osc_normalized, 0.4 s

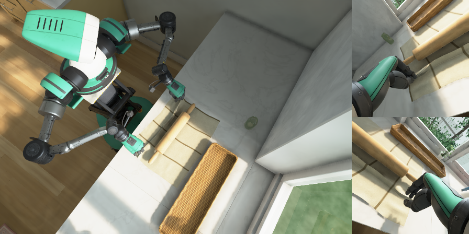R 494 -197 971, 1 0 -100, 100 0 1, 10, tips 15 24 124, 21 50 125, 4 47 125, -13 48 122, -28 50 109. L 505 136 972, 3 -1 -100, -100 -1 -3, 0, tips 14 -44 123, 24 -45 124, 3 -46 125, -13 -47 122, -27 -49 109. Base. Camera 815 -299 2082, -22 29 -93, 83 55 -2

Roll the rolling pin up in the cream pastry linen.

[0.000, 0.000, 0.000, 0.000, 0.000, 0.000, 1.00, 0.003, 0.048, 0.001, 0.006, -0.005, 0.000, 0.000, 0.003, -0.001, 0.000, 0.000, 0.000, 0.000, 0.000, 0.000, 0.000, 0.000, 0.000, 0.000, 0.000, 0.000, 1.00, -0.007, 0.043, 0.024, 0.002, -0.037, 0.018, -0.001, -0.040, 0.007, 0.000, -0.025, 0.000, -0.001, -0.020, 0.000, 0.000, 0.000, 0.000]
